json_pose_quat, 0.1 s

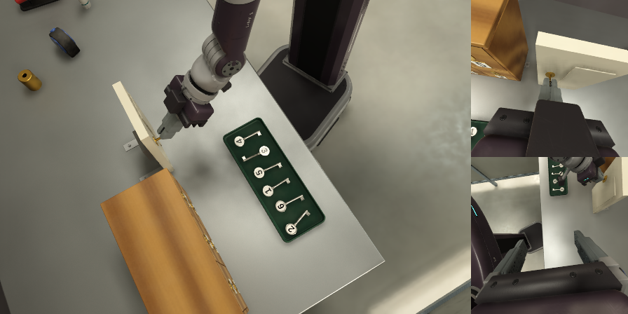R 336 -120 352, 8 43 -90, 96 -27 -5, 94. L 601 27 147, 65 -27 -71, -39 -92 0, 3. Camera 728 378 880, -22 -25 -94, -61 79 -7
{"right": {"position": [0.336, -0.120, 0.352], "rotation": [0.152, -0.781, -0.583, -0.163], "gripper": 0.094}, "left": {"position": [0.601, 0.027, 0.147], "rotation": [0.075, 0.907, -0.182, 0.373], "gripper": 0.003}}

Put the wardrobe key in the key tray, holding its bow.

{"right": {"position": [0.336, -0.121, 0.352], "rotation": [0.151, -0.781, -0.583, -0.164]}, "left": {"position": [0.592, 0.030, 0.146], "rotation": [0.076, 0.907, -0.183, 0.372], "gripper": 0.000}}
